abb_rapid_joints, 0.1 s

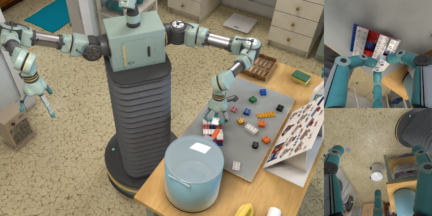R joints 7 114 8 109 -102 118 71, 321 -478 339, 0 0 -100, 0 100 0, 142, tips 0 -82 147, 71 41 147, -71 41 147. L joints 86 59 -90 118 -128 104 56, 437 290 119, 4 -1 -100, 86 50 3, 25, tips 0 26 133, 10 -6 131, -21 -13 132. Torso joints 405. Base. Camera 1474 -262 1426, -66 18 -73, 28 96 -1
T_ROB_R: MoveAbsJ [7.1,114.2,7.8,108.8,-101.8,117.9,70.8], vmax, fine, tool0;
T_ROB_R: g_MoveTo 142.1;
T_ROB_R: Set_thumb [0.0,-81.8,146.7];
T_ROB_R: Set_index [70.7,40.7,146.7];
T_ROB_R: Set_middle [-70.7,40.7,146.7];
T_ROB_L: MoveAbsJ [86.4,59.1,-89.7,117.6,-127.6,104.5,56.1], vmax, fine, tool0;
T_ROB_L: g_MoveTo 25.2;
T_ROB_L: Set_thumb [0.0,25.9,132.8];
T_ROB_L: Set_index [9.6,-6.0,131.4];
T_ROB_L: Set_middle [-20.6,-13.4,132.3];
Set_torso [404.9];
Set_base [0.0,0.0,0.0];

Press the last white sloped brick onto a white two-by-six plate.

T_ROB_R: MoveAbsJ [7.6,114.2,7.6,108.9,-101.8,118.0,70.7], vmax, fine, tool0;
T_ROB_L: MoveAbsJ [81.3,51.9,-88.9,115.3,-131.8,102.2,73.2], vmax, fine, tool0;
T_ROB_L: g_MoveTo 10.3;
T_ROB_L: Set_thumb [0.0,18.0,128.8];
T_ROB_L: Set_index [4.8,-3.0,128.4];
T_ROB_L: Set_middle [-11.5,-5.4,126.3];
Set_base [0.3,0.0,0.0];
